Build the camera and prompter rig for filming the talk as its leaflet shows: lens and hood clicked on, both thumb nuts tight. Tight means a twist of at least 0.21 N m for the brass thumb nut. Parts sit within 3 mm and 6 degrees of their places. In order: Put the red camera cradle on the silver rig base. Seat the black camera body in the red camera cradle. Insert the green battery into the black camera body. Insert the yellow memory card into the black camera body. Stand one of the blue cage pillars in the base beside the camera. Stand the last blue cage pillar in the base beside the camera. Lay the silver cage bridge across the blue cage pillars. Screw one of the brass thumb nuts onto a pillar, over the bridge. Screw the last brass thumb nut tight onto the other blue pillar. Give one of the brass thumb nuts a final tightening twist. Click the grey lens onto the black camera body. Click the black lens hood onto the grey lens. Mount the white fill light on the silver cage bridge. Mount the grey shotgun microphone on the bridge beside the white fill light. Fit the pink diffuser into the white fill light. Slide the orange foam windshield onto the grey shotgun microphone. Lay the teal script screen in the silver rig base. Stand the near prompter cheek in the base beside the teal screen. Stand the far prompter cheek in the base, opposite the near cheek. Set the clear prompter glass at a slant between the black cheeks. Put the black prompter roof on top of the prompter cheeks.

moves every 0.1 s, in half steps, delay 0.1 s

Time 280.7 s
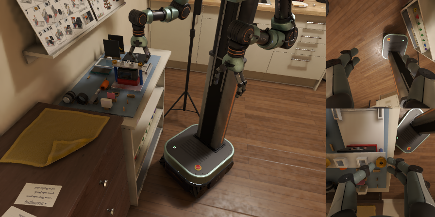C539 R474652537500600500600500506027t500478645i512522646m488521646e529598594 L573634448500600500434500575100t500560646i512442647m488442647e635595493

R501500498499390502500t500503500i500497500m500496500
R502512501500432500500i500496500
R502524501500476500500t500502500i500498500m500498500
R500520500t500512496i500490497m500491497
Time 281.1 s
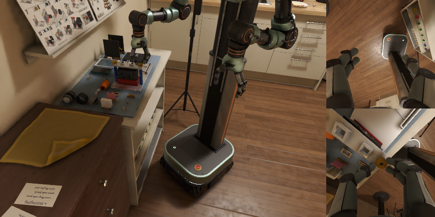C539 R474655537500600500583500555021t500480645i512519646m488519646e530598594 L573634448500600500434500575100t500560646i512442647m488442647e635595493

R500508500500504500500t500502500i500498500m500498500
R500500500500524500500t500509497i500492498m500492498
R502500501500550500500t500516493i500486495m500486495
R501500503500580500500t500518492i500485494m500485494
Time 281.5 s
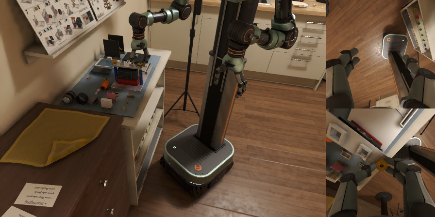C539 R474656537500600500590500544019t500482645i512518646m488518646e530598594 L573634448500600500434500575100t500560646i512442647m488442647e635595493

R501500503500602500500t500517493i500486495m500486495
R501500503500614500500t500511496i500490497m500492497
R501500503500620500500
R501500503500620500500t500513495m500491497
